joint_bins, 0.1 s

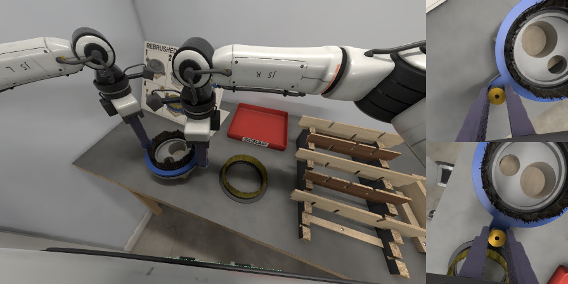R joints 98 4 -90 91 -81 90 -6, 390 58 97, 0 0 -100, 100 6 0, 25. L joints 103 55 -98 106 -82 91 5, 446 267 97, 0 0 -100, -71 -71 0, 25. Torso joints 341. Base. Head 5 49. Camera 148 7 446, 65 6 -76, 9 -100 0

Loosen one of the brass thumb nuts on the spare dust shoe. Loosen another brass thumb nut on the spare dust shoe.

126 128 130 128 127 130 85 0 129 128 127 128 128 128 171 0 128 128 128 128 128 128
